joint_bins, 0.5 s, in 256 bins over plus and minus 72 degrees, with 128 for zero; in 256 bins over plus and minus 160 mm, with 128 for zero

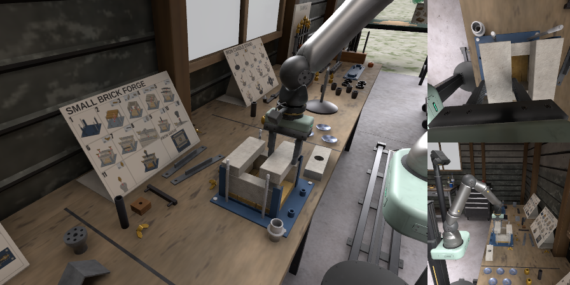R joints -4 22 32 119 -14 43 -44, 406 231 152, 0 3 -100, 100 -2 0, 56. Torso joints 516. Base. Camera 246 837 556, 45 -72 -52, -85 -53 0

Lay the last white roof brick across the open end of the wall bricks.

127 129 127 128 127 126 129 107 128 128 128 128
